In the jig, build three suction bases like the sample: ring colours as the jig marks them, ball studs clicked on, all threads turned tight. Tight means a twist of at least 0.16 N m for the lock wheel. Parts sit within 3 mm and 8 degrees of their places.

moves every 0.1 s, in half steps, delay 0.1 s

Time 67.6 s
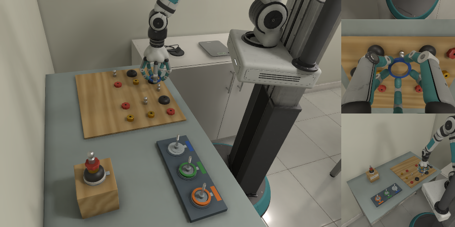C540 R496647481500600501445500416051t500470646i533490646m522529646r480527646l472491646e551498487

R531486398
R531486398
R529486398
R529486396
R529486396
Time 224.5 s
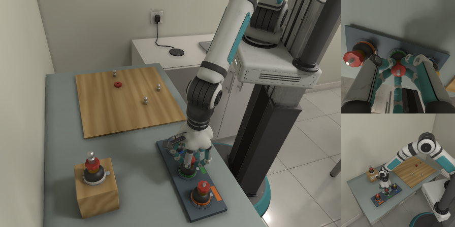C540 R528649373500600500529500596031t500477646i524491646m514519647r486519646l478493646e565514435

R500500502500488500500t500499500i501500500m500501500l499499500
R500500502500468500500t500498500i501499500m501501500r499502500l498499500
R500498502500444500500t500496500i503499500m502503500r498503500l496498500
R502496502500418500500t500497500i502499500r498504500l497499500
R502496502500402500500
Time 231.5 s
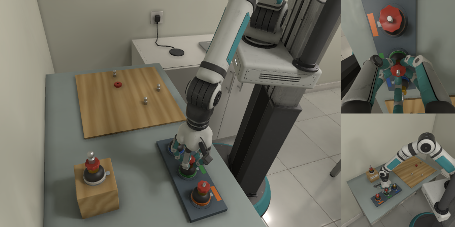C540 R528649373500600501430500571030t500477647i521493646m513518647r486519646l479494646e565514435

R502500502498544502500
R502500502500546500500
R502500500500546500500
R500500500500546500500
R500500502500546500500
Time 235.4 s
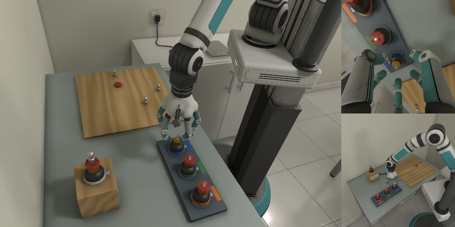C540 R514637394501600500446501584060t500462647i536488646m522531647r478531647l464489646e562503450

R455506574500462502500
R455506572500464502500
R457506574500464500500
R455506572500462500500
R455506574500462500500
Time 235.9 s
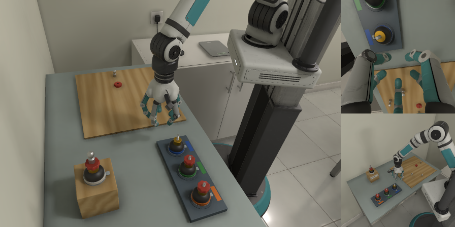C540 R501639414501600499421501561060t500462647i536488646m522531647r478531647l464489646e556502458

R457506574502462502500
R457506574502462502500
R457506572500464500500
R455506572500464500500
R455506574500462502500
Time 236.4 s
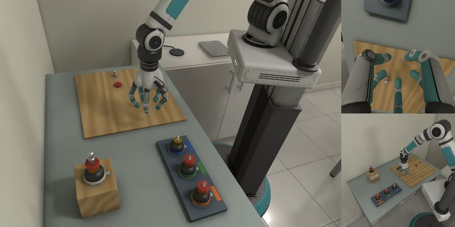C540 R489642433501600500405501530060t500462647i536488646m522531647r478531647l464489646e549503466

R457506574500462502500
R457506572500462500500
R457506572502462500500
R455506572502464502500
R457508574500464502500
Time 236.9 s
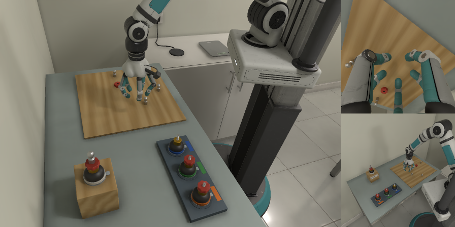C540 R476644453501600500400501495060t500462647i536488646m522531647r478531647l464489646e542506474

R455506574500462500500
R457506574500462500500
R457506572502464502500
R455506572502464502500
R455506572500462500500
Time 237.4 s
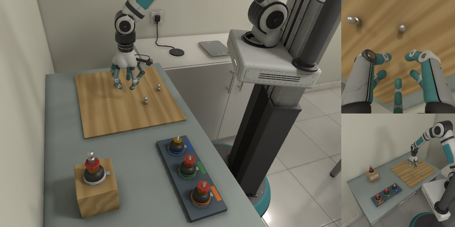C540 R464646472500600500408500462060t500462647i536488646m522531647r478531647l464489646e535511483

R457508572500462500500
R459510570500464502500
R467518558500464502500
R474524544500462500500
R484526526502462500500
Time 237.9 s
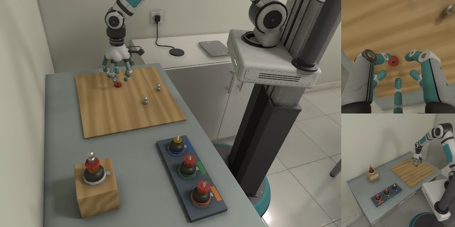C540 R453651488501600500427500432060t500462647i536488646m522531647r478531647l464489646e528519490

R494522514502464502500
R500514506500472502500
R502508502500480500500
R502504502500488500500
hold
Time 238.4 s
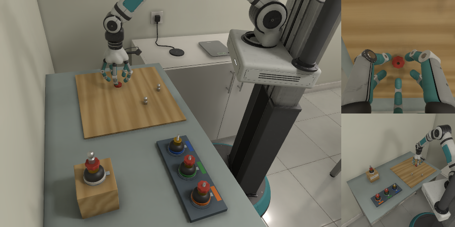C540 R452655490500600500444501417060t500462647i536488646m522531647r478531647l464489646e526522491

hold
hold
R502512500t500504500i497501500m498497500r502497500l503500500
R502524500t500505500i496501500m497496500r503495500l504501500
R502530502t500505500i496501500
R502524502t500505500i496501500m497496500r503495500l504501500
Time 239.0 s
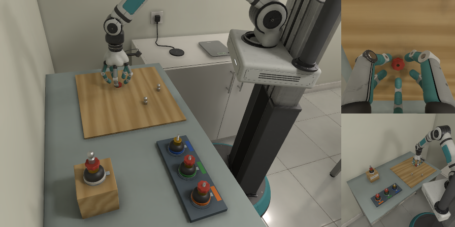C540 R452659490501600500445501417053t500466647i534489646m521528647r480528647l467489646e524524491

R502516502t500505500i496501500m497496500r503495500l504501500
R502506502t500505500i496502500m497496500r503496500l504501500
Rt500505500i496502500m497496500r503496500l504501500
R502498502t500505500i496502500m497496500r503496500l504501500
Rt500505500i496501500m497496500r503495500l504501500
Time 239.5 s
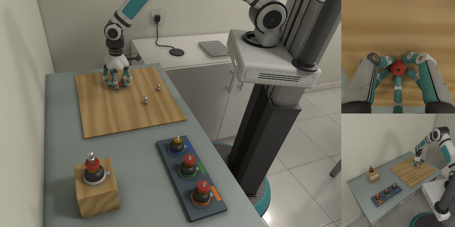C540 R452662490500600500444501417039t500473647i528491646m517523647r484522647l472491646e523526491

Rt500505500i496501500m497496500r503495500l504502500
Rt500505500i495501500m497496500r504495500l504502500
Rt500500499m497496500r501499499l504502500
Ri495501500m499500500l504501500
Rt500500499i500500499m500500499l504501500
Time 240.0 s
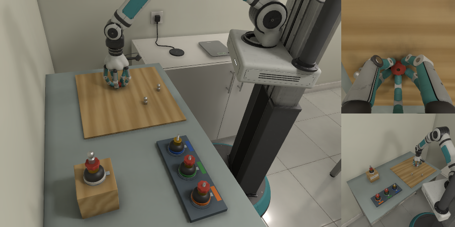C540 R452662490500600500444500417032t500476647i523492647m514519648r485520648l477493646e523526491

R502500502t500504499i498501499m497496498r504495498l502500499
Rt500507497i493503496m494491495r507491495l507502496
Rt500509497i489504496m492489495r508489495l509503495
Rm493490495
R504490500m493491495
R504474500t500508496i490504495m493490495r508490494
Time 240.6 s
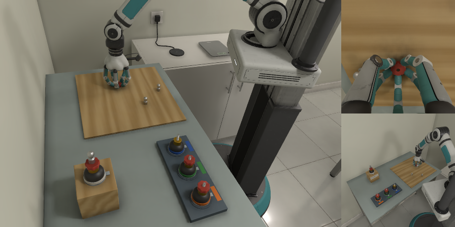C540 R452662490500600500444501417030t500477647i522492647m513518647r486519647l479493646e523525491

R512460486
R528456466
R543462444
R553472427
R561480417
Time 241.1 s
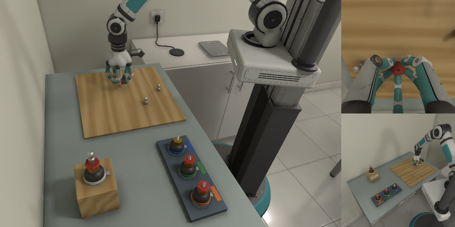C540 R459653481500600501444500417030t500477647i522492646m513518647r486519647l479493646e531516485

R563482415
R563482415
R563482415m492490494r508489494l509502496
R563482415t500509496i489504494m491489493r509489493l510502495
R563482415i488504494r509488493
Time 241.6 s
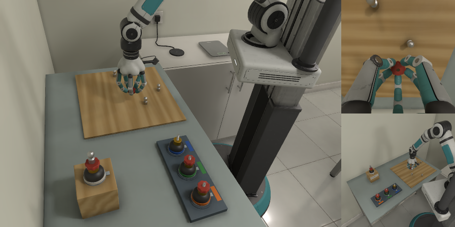C540 R475648457500600501444501417030t500477647i522492646m513518647r486519647l479493646e540508474

R563482415t500510496m491488493r510488493l511503495
R563482415t500511495i487505493m491488492r510487492l512503494
R563482415
R563480413
R565482415m491488493
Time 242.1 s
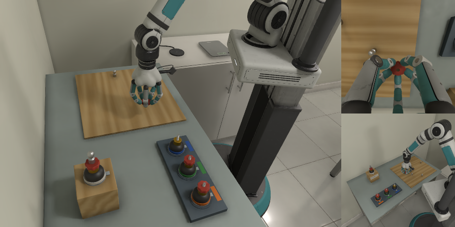C540 R492644434500600501444501417029t500477647i521492646m513518647r486518647l479493646e551503464

R563480415
R563482415
R563482415
R561482417
R559484419
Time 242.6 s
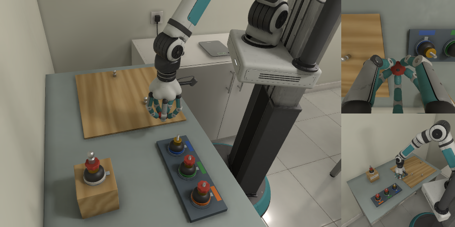C540 R509639410500600501444501417029t500477647i521492646m513518647r486518647l479493646e560501455

R551492431
R540502452
R524508472
R510510488i488505494r511488492l511503495
R504508498
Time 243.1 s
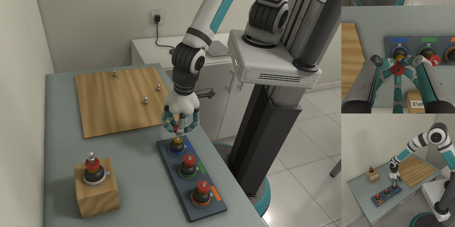C540 R519640396500600501444501417029t500477647i521492646m513518647r486518647l479493646e563503450

hold
hold
hold
R502500502
R502504502
R502508500
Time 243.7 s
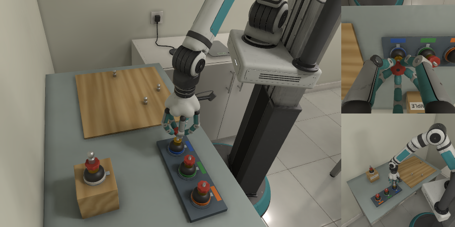C540 R519641396500600500444501417029t500477647i521492646m513518647r486518647l479493646e563503449

R502510502
R502510502
R502510502
R502506502
hold
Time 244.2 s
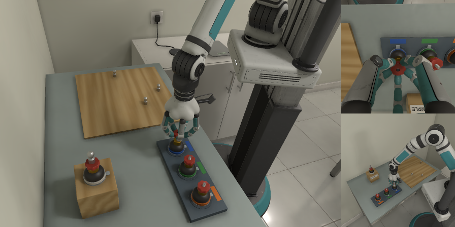C540 R519644396500600501444501417029t500477647i521492646m513518647r486518647l479493646e562505448

hold
R502504502
R502512502
R502514502
R502512502500502500500
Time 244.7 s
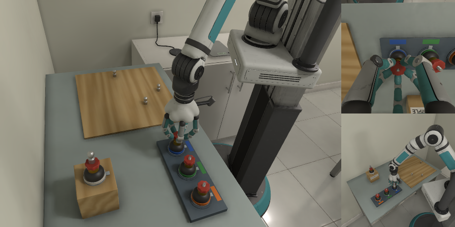C540 R519646396500600501444501417029t500477647i521492646m513518647r486518647l479493646e561506447

R502506502500516502500
R502502502500536502500
R502502502498566500500
R500502502498594500500
R500502502500606500500
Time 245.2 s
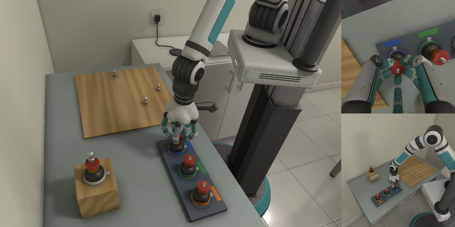C540 R519647396500600500413500450029t500478647i521492646m513518647r486518647l479493646e561506447

R502502502500608500500t499512494r511487492l510503496
R502502502500608500500
R500502502500608500500
R500502502500610500500
R502502502500610500500
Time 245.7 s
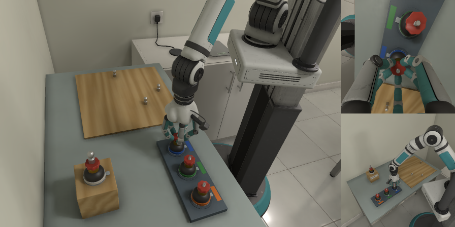C540 R519647396500600500411500545029t500478646i521492646m513518647r486519647l478494646e561506446

R502502502500608500500
R500502502500608500500
R500502502500608500500l510501496
R502502504500608502500
R502502504500608502500
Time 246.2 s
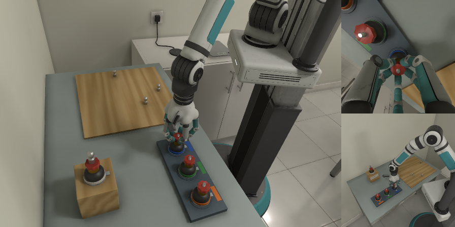C540 R519647396500600500489500599029t500478646i521492646m513518647r486519647l479493646e561506447

R502502502500606500500
R502502502500586500500
R502502502500546500500
hold
hold
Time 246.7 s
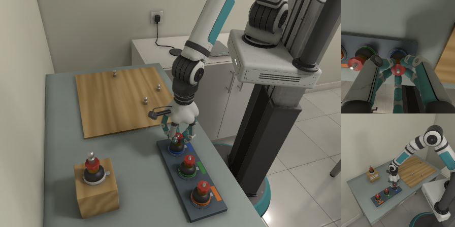C540 R519647396500600500546500589029t500478646i521492646m513518647r486519647l479493646e561506447

R502498502
hold
hold
hold
R502500502500498500500t499511494i490505494m491489493r509487492l509501496
R502502504500496500500t500505498i495503498m496495497r504494497l504501498
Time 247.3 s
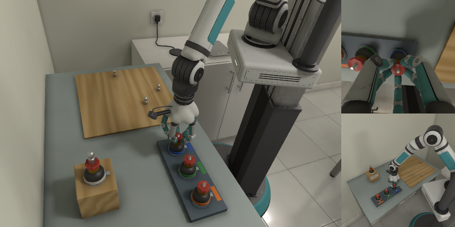C540 R519647396500600500546500589029t500478646i521492646m513518647r486519647l479493646e561506447

R502502504500494500500t500499500i500499500m501500500r501500500l499500500
R502502502500494500500r500501500
R502502502500494500500i501500500m501501500r500501500
R502502502500490500500t500499500i501500500r500501500l499500500
R502500502500470500500t500498500i502500500m501501500r499502500l498499500
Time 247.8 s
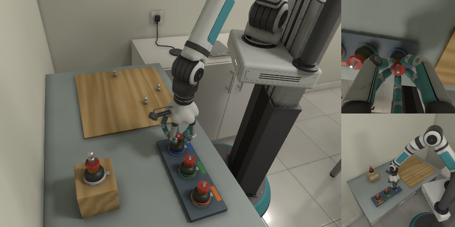C540 R519647396500600500540500592033t500476647i523492646m514520647r484520647l477493647e561506446

R502500502500444500500t500494500i506498500m504505500r497505500l494498500
R502498502500420500500t500494499i505499500m504506499r498504499l495498500
R500498502500404500500t500496499m503504499
R500496502498398500500t500499500i501500500m501501500
R502498502498396500500
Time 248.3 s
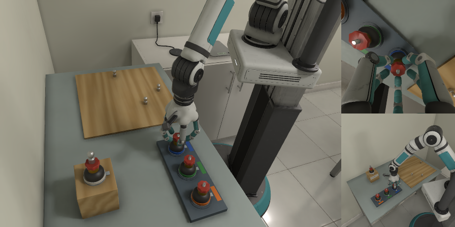C540 R519648396500600500468500595044t500470646i528491647m518524646r482524647l472491647e561506446

R502498502500396500500
R502498502500396500500
R502498502500396500500
R502498502500396500500
R502498502500396500500
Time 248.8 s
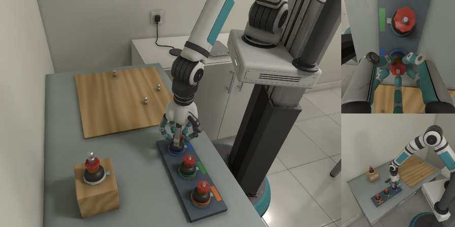C540 R519648396500600500404500527044t500470647i528491647m517524647r482524647l472491647e561506446

R502498502500396500500
R502498502500396500500
R502498502500396500500
R502498502500396500500
R502498502500396500500
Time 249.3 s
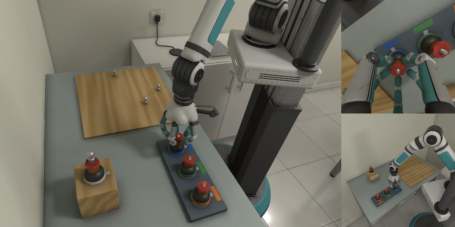C540 R519648396500600501423500436044t500470647i528491647m517524647r482524647l472491647e561506446

R502498502500396500500
R500498502500396500500
R500498502500396500500
R502498502500396500500
R502498502500396500500
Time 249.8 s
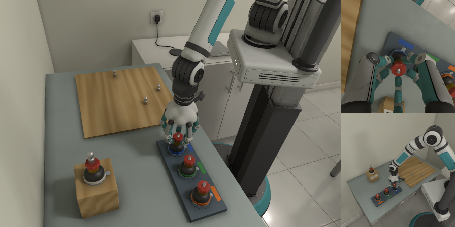C540 R519648396500600500509500400044t500470647i528491647m517524647r482524647l472491647e561506446

R502498502500396500500
R502498502500396500500
R502498502500396500500
R502498502500396500500
R502498502500396500500
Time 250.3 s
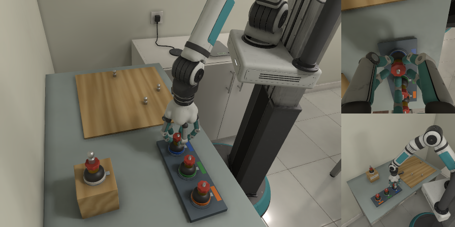C540 R519648396500600500587500451044t500470647i528491647m517524647r482524647l472491647e561506446

R502498502500396500500
R502498502500396500500
R502498502498396500500
R502498502498410500500
R502498502500432500500
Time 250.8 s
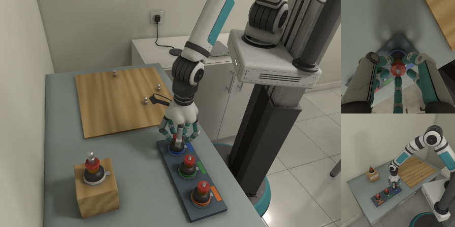C540 R519648396500600500592500540044t500470647i528491647m517524647r482524647l472491647e561506447

R502498502500454500500
R502498502500472500500
R502498502500486500500
hold
hold
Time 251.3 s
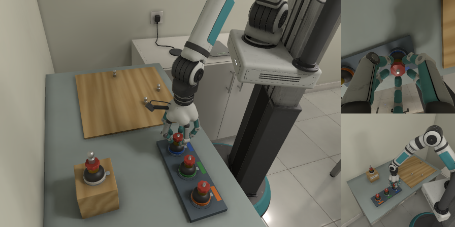C540 R519648396500600500579500561044t500470647i528491647m517524647r482524647l472491647e561506446

R502498502500504500500t500502500i498501500m498498500r501498500l502501500
R502498502500506500500t500505500i495502500m497496500r503496500l505502500
R502498502500506500500t500505500m497496500
R500498502500510500500t500505500i495502500m497495500r503496500l505502500
R500498502500520502500t500505500i495502500m497495500r503496500l505502500
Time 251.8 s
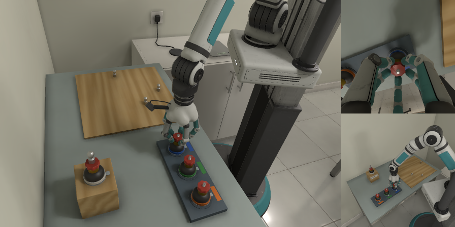C540 R519648396500600500582499557035t500475647i523492647m515520647r485521647l476492647e561506446

R502498502500536502500t500503500i495502500m499499500r503496500l505501500
R502500502500566500500t500500499i497501500r500499500l501500500
R502502502498592500500t500505497i494502497m495494496r503495497l505501497
R502502502500604500500t500509496i490503494m492489494r506491495l510503495
R502502502500606500500t500511495i486505492m490487492r508488492l514504492
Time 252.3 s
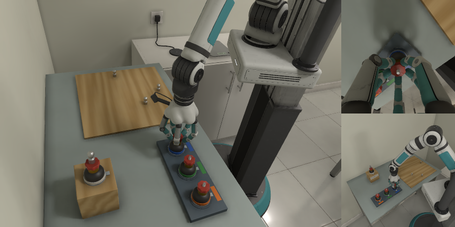C540 R519648396500600500600500495031t500476646i521493647m514519647r487519646l478493647e561506446

R502502502500608500500r507488493
R502500502500608500500l513504494
R502500502500608500500r506489494
R502500502500608500500
R502500502500608500500
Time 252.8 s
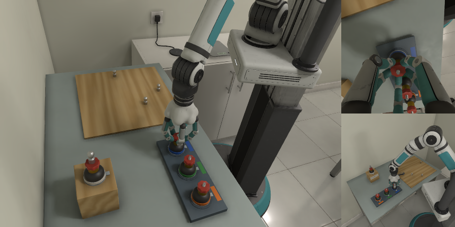C540 R519648396500600500550500414030t500477646i521493646m514519646r487519646l479493646e561507446

R502500502500608500500
R502500502500606500500
R502500502500606500500
R502500502500608500500
R502500502500608500500
